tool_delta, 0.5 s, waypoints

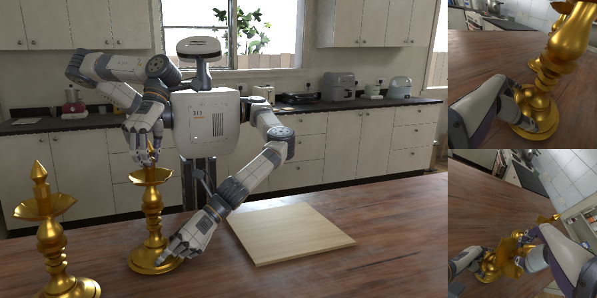R -179 234 705, 0 100 -1, -40 -1 -92, 18, tips 17 30 124, 24 60 124, 8 65 125, -10 43 56, -22 41 51. L -153 476 700, -72 68 13, 18 0 98, 63, tips 18 6 125, 16 -100 126, 6 -45 64, -10 -43 57, -22 -41 52. Base. Camera 505, 0 29 96, 100 2 0

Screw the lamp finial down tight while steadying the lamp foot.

R499502502501500502532t499484500i500519500m500513500r500497505l500499503 L497500506499499500485t497489502i499510503m500500500r500500500l500501501 B500500500
